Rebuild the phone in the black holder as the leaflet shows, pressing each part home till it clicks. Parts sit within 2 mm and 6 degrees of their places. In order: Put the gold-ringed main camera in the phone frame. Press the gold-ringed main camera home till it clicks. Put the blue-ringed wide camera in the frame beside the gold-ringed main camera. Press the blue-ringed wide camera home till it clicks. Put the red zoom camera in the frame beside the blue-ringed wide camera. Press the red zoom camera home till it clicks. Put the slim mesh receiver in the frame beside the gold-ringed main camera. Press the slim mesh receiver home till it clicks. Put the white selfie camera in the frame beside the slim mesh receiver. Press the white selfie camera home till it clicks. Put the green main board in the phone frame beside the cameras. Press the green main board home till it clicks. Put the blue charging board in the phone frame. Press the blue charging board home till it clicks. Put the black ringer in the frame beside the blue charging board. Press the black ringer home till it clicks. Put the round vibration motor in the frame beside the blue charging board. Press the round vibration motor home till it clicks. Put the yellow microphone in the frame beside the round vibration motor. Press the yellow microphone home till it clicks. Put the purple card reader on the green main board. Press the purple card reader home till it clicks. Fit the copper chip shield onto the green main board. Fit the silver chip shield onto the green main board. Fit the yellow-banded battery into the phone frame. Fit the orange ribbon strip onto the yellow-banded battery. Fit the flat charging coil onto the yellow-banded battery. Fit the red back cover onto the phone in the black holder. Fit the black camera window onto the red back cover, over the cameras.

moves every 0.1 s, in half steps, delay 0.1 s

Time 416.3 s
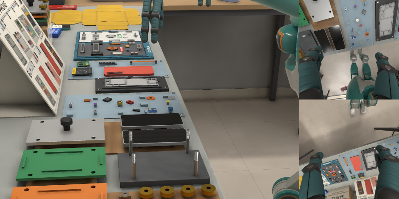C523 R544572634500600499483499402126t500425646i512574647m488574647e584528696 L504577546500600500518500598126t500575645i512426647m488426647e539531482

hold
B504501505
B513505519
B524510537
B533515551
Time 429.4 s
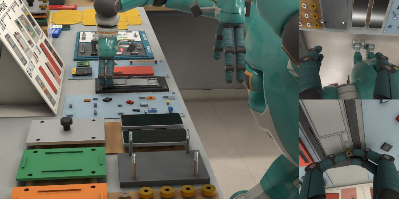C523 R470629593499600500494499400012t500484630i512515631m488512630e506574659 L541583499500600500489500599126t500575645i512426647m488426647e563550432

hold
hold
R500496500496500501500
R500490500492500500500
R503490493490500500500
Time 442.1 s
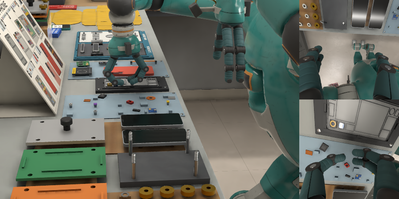C523 R485624577504600501591496541013t500484630i512514631m488514630e502576650 L541583499500600500489500599126t500575645i512426647m488426647e563550432

R521504438495444505500e484504454
R516504451497458503500e489500461
R511506467498472502500e493506477
R506506482498484500500e497504486
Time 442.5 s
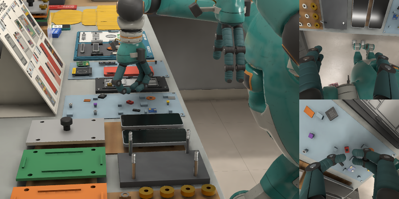C523 R489625565500600500570500571013t500484630i512514631m488514630e498576640 L541582499500600500489500599126t500575645i512426647m488426647e563550432

R503510495498494500500e499506496
hold
hold
R500500500
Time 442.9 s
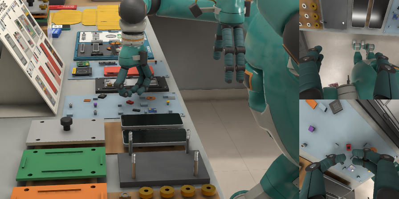C523 R490626564500600499566501575013t500484630i512514631m488514630e498577638 L541583499500600500489500599126t500575645i512426647m488426647e563550432

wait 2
R500500500
R498502500
R492512508
R487524513
R490524510
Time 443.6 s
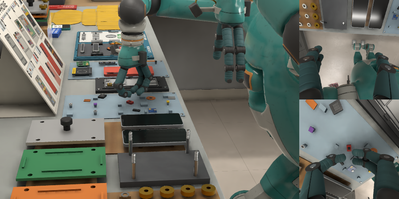C523 R489627564500600499566501575013t500484630i512514631m488514630e498578639 L541583499500600500489500599126t500575645i512426647m488426647e563550432

R497516503
R500512500
R500510500
hold
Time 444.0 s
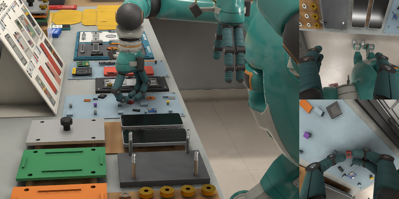C523 R488632565500600499566501575013t500484630i512514631m488514630e498580640 L541583499500600500489500599126t500575645i512426647m488426647e563550432

R500502500
hold
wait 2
Rt500505500i500495500m500495500
hold
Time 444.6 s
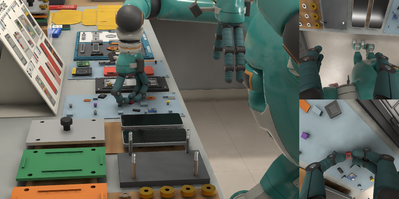C523 R488632565500600499566501575013t500484630i512514631m488514630e498580641 L541583499500600500489500599126t500575645i512426647m488426647e563550432

Ri500495500
Rt500504500i500495500m500495500
Rt500501498i500499499m500499499
Rt500502497i500497498m500498498
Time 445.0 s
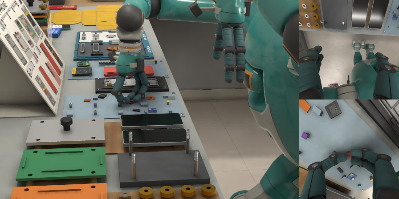C523 R488632565500600499566501575006t500488631i512511632m488511631e498580641 L541583499500600500489500599126t500575645i512426647m488426647e563550432

hold
Rt500504498i500496498m500496499
hold
hold
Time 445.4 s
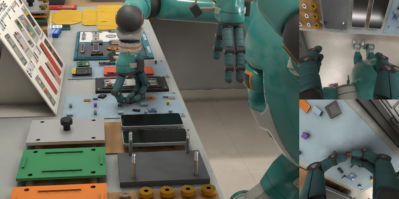C523 R487632565500600499566501575006t500487629i512510631m488510631e498580641 L541583499500600500489500599126t500575645i512426647m488426647e563550432

R500490500
R498478500500504500500
R498470509502522498500
R496468519502542498500
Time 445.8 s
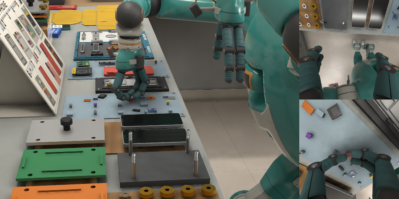C523 R487629566500600499569501572006t500487630i512510631m488510631e498579640 L541583499500600500489500599126t500575645i512426647m488426647e563550432

R493476526502560498500
R492486530503572495500
R491492535503578495500e511486530
R491496535501580496500
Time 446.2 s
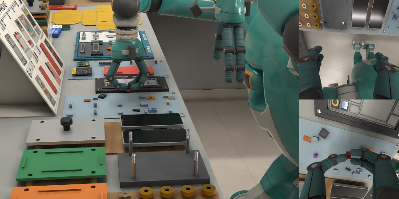C523 R486625572503600500595497532006t500487630i512510631m488510631e499577644 L541583499500600500489500599126t500575645i512426647m488426647e563550432

R493498534501580496500
R493500534501578496500
R491500535499578496500
R493500534499580496500e519494539
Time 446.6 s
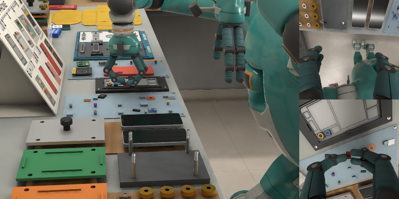C523 R484624579505600497596494473006t500487630i512510631m488510631e502575651 L541583499500600500489500599126t500575645i512426647m488426647e563550432

R493502534499580496500e521490540
R493502532497578497500e523488540
R493502532497578497500e523496538
R493502532497578497500e525496540
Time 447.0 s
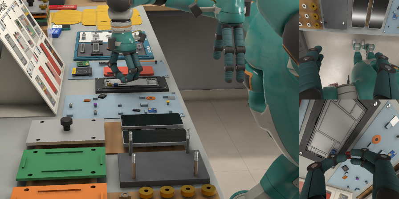C523 R482624587505600492563490423006t500487630i512510631m488510631e507573660 L541583499500600500489500599126t500575645i512426647m488426647e563550432

R494504530498570498500
R497506525498560498500
R498510517498544498500
R496510511498526500500
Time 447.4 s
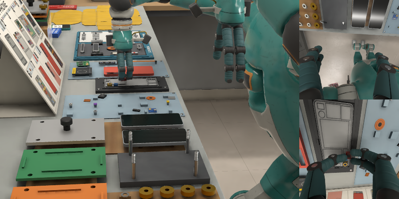C523 R481626593502599488518488402006t500487630i512510631m488510631e512573667 L541583499500600500489500599126t500575645i512426647m488426647e563550432

R499514504500512500500
R500514502500504500500
R500512500
R500508500m500496497
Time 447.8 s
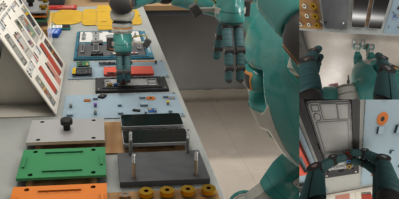C523 R481628594501599487509487401006t500487630i512510631m488510631e513574669 L541583499500600500489500599126t500575645i512426647m488426647e563550432

R500506500
hold
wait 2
Rt500502499i500499499m500498499
Rt500499500i500499500m500499500
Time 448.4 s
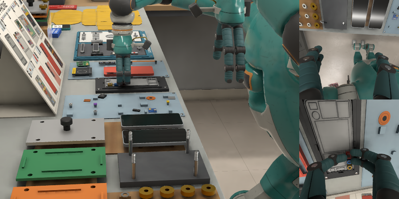C523 R481629594501599487510487401006t500487630i512510631m488510631e513574669 L541583499500600500489500599126t500575645i512426647m488426647e563550432

Rt500498500i500502500m500502500
Rt500497500i500503500m500503500
Ri500505500m500504500
Ri500503500
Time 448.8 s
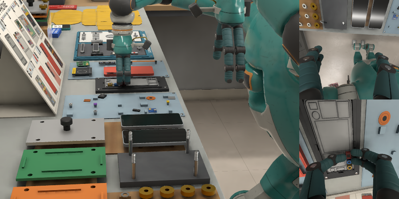C523 R481629594501599487510487401010t500485630i512512631m488512631e513574669 L541583499500600500489500599126t500575645i512426647m488426647e563550432

hold
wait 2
R500498500
R500496500
R500492500
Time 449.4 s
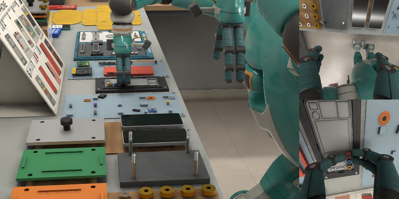C523 R481629594501599487510487401013t500484630i512514631m488514631e513574669 L541583499500600500489500599126t500575645i512426647m488426647e563550432

R500492492502500502500
R501498477
R503504475502500500500
R501506487
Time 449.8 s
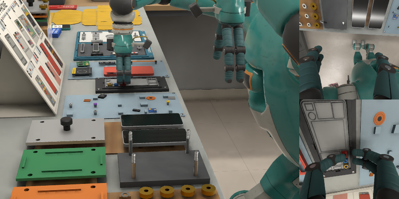C523 R481628590500599488510488401013t500484630i512514631m488514631e511574667 L541583499500600500489500599126t500575645i512426647m488426647e563550432

R500510498
R500516500
R500522500
R500524500
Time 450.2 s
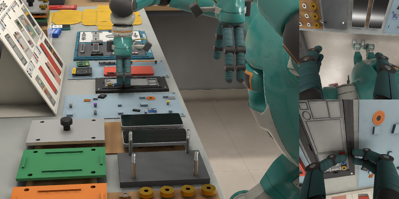C523 R481630590500599489509489401011t500486628i512514631m488514631e510575666 L541583499500600500489500599126t500575645i512426647m488426647e563550432

R502524498
R502524498
Rt500497506
Rt500496508
Rt500495509
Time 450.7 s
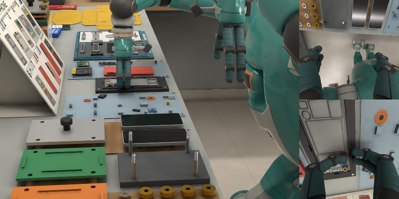C523 R481630590500599489509489401010t500487624i512514631m488514631e510575666 L541583499500600500489500599126t500575645i512426647m488426647e563550432

hold
Rt500494510
R501512496t500483510i500509500m500509500
R501496496t500472508i500517500m500518500
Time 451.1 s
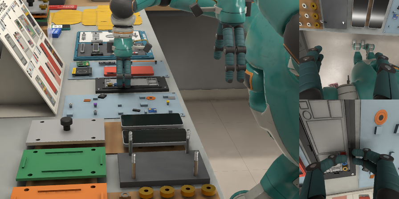C523 R481630590500599489509489401010t500487627i512514631m488514631e510575666 L541583499500600500489500599126t500575645i512426647m488426647e563550432

R502480498t500461511i500525510m500525510e499486496
R500468502t500450513i500528516m500528516e502476498
R499464496498504500500t500458508i500529513m500528513e499482494
R499462486498508500500t500478504i500523506m500523506e493486487
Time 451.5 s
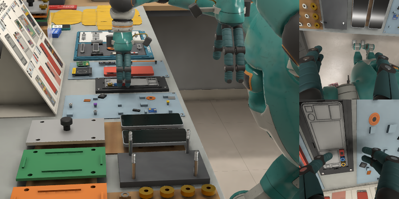C523 R481624590500599489509489401083t500443642i512543643m488543643e510572665 L541583499500600500489500599126t500575645i512426647m488426647e563550432

R497468476500514500500t500489502i500522502m500522502
R497476468500520500500t500497503i500516501
R496484464498524500500i500513500m500513500
R496490462498526500500t500501501
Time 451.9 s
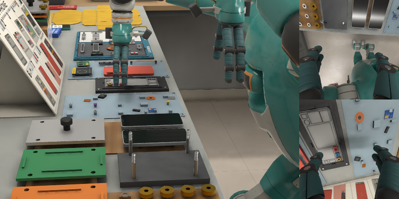C523 R481618584499599488497488401126t500425645i512569647m488568647e508570661 L541583499500600500489500599126t500575645i512426647m488426647e563550432

R495494460498526500500
R495496460498526500500
R495496460498528500500
R497498458498528500500
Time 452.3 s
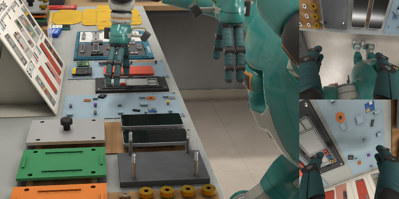C523 R480617575496599487477487404126t500426646i512574647m488574647e504569655 L541583499500600500489500599126t500575645i512426647m488426647e563550432

R495500458498526500500
R495500460498526500500e486490464
R495500460498526500500
R495502458498526500500
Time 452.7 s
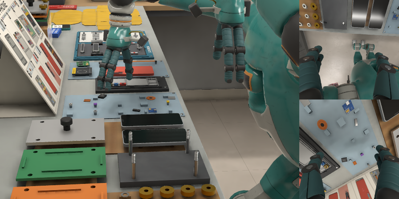C523 R479616566494599488457486411126t500426646i512574647m488574647e501568647 L541583499500600500489500599126t500575645i512426647m488426647e563550432

R495502458498526500500
R497502460500528500500
R497502460500528502500
R495502458498526502500
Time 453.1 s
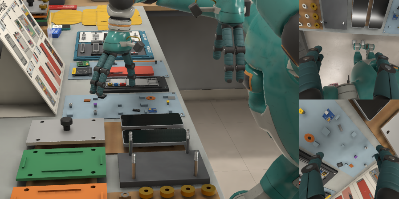C523 R478617557491599489439486422126t500426646i512574647m488574647e499568638 L541583499500600500489500599126t500575645i512426647m488426647e563550432

R495502458498526500500
R495504460498526500500
R496508462498524502500
R497510468498520502500
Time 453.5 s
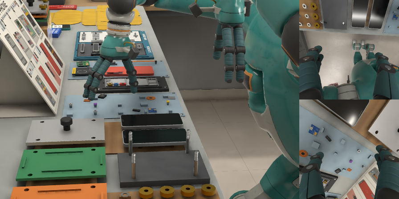C523 R477618548489599490425485435126t500426646i512574647m488574647e497568629 L541583499500600500489500599126t500575645i512426647m488426647e563550432

R497510478500514500500
R497508488500508500500
R499506496
R500504500
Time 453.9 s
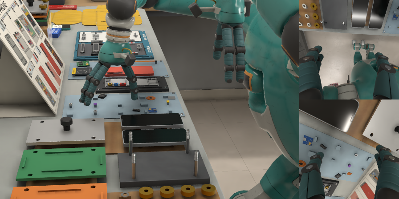C523 R476619544487599491420484443126t500426646i512574647m488574647e496568623 L541583499500600500489500599126t500575645i512426647m488426647e563550432

hold
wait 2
R502494502t500508500i500492500m500492500
R505488505500502500500t500512500i500488500m500488500
R508486507498506500500t500511500i500489500m500489500
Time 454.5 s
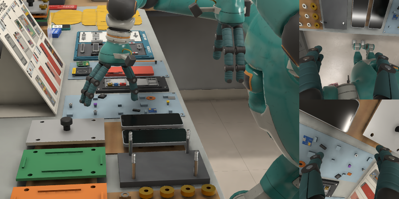C523 R476619544487599491420484443126t500428646i512572647m488572647e496568623 L541583499500600500489500599126t500575645i512426647m488426647e563550432

R510490508498510500500t500509499i500490499m500490499e502484510
R512494510500510502500t500506500i500490500m500489500e502484510
R514496509500510502500t500505500i500489500m500489500
R513498512498512500500t500506500i500488500m500488500
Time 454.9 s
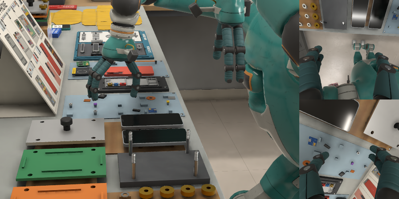C523 R479617546486599491417483448099t500441646i512557647m488557647e497566625 L541583499500600500489500599126t500575645i512426647m488426647e563550432

R513498512498512500500t500507500i500489498m500489497
R512498510500510502500t500507500i500489494m500489493
R512498510500510502500t500508500i500488488m500488487
R513500512500510500500t500508498i500488486m500488487
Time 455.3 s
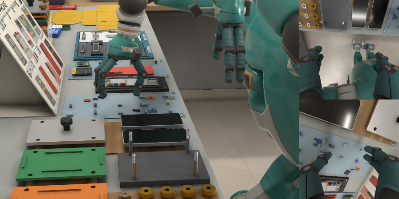C523 R481617548484598491413482455077t500448646i512543645m488542644e497565628 L541583499500600500489500599126t500575645i512426647m488426647e563550432

R513500512500510500500t500509494i500489489m500489490
R514502509498512500500t500509491i500490494m500489495
R514502509498512502500t500510488i500490498m500490498
R512502510500510502500t500511489i500488500m500488500
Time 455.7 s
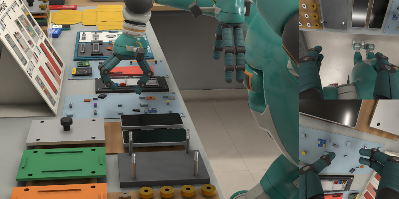C523 R484617550483598492409481463052t500459641i512529631m488528631e498564630 L541583499500600500489500599126t500575645i512426647m488426647e563550432

R512502510500510500500t500509492i500489500m500490500
R512506510500510500500t500507496i500495500m500495500
R512508510500510502500t500506499i500496500m500496500
R510510508500508502500t500506500m500498500
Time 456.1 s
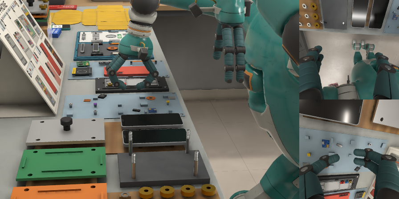C523 R487618553481598493407480470029t500471629i512517631m488517631e498564632 L541583499500600500489500599126t500575645i512426647m488426647e563550432

R508512507500506500500t500508500
R505516505500504500500
R505518503500504500500t500506500
R502516502t500505500
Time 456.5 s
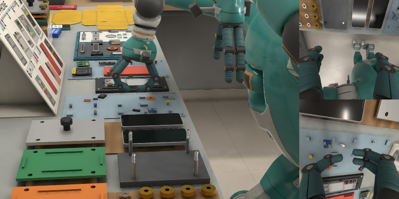C523 R489620554480598494405479475019t500479629i512515631m488515631e498565633 L541583499500600500489500599126t500575645i512426647m488426647e563550432

R502516502t500501499i500499499m500499499
R502516500t500503498i500496498m500496498
R500516500t500501500i500500499m500501500
R500514500i500501501m500501501
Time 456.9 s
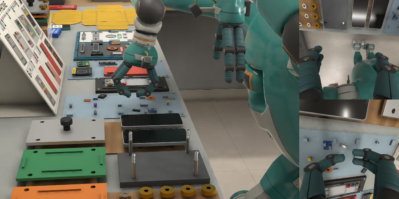C523 R489624554480598495405479476015t500482629i512514630m488514630e498567633 L541583499500600500489500599126t500575645i512426647m488426647e563550432

R500510500i500502501m500502501
hold
R500502500
hold
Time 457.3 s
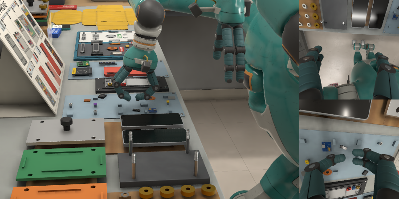C523 R489626554480598495405479476014t500483629i512515631m488515631e497569633 L541583499500600500489500599126t500575645i512426647m488426647e563550432

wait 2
R500512500
R500524502
R500524502
R500518500
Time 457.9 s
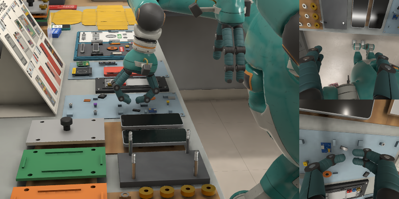C523 R489629555480598495405479476014t500483629i512515631m488515631e497570633 L541583499500600500489500599126t500575645i512426647m488426647e563550432

R500512498
R500508500
R500504500e500496502
R500502500e500496502
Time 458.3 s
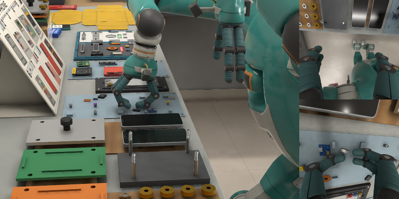C523 R489632554480598495405479476014t500483629i512515631m488515631e497572633 L541583499500600500489500599126t500575645i512426647m488426647e563550432

R499500494e499498496
R497502488e498500490
R495500487
R495498487
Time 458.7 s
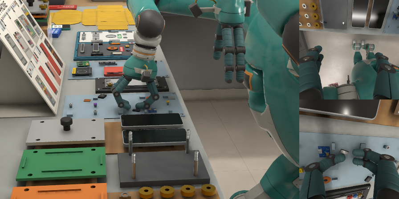C523 R489632553480598495405479476014t500483629i512515631m488515631e497571631 L541583499500600500489500599126t500575645i512426647m488426647e563550432

R498496492
R500494500
R500494502
hold
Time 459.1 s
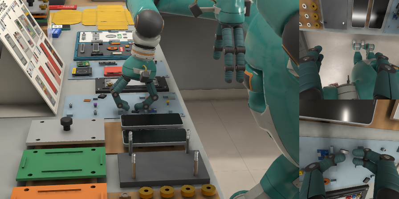C523 R489632552480598495405479476014t500483629i512515631m488515631e497571630 L541583499500600500489500599126t500575645i512426647m488426647e563550432

hold
hold
R500494500500492498500t500501500i500499500m500499500
R500486500502482498500
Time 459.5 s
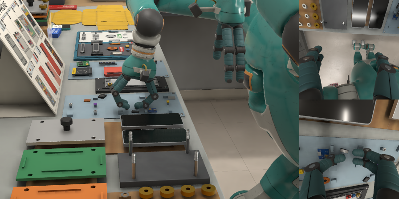C523 R489631552480598495405479475014t500483629i512515631m488515631e497571630 L541583499500600500489500599126t500575645i512426647m488426647e563550432

R500478500503468495500
R500474498502454491500
R498476498504446491500
R498484498508442490500
